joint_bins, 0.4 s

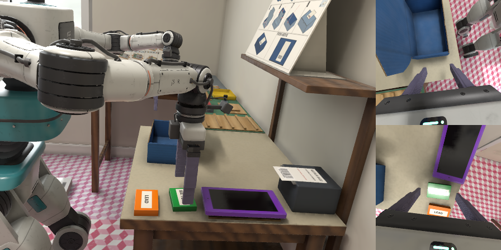R joints 89 55 -95 104 88 -85 49, 453 -272 47, 0 0 -100, 1 -100 0, 116. L joints 77 54 -71 101 96 -89 -50, 457 211 97, -3 -28 -96, -99 12 0, 76. Torso joints 315. Base. Camera 322 -928 424, 18 93 -32, 98 -16 9

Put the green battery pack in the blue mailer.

117 126 124 125 119 139 129 209 128 128 128 128 128 128 128 151 128 128 128 128
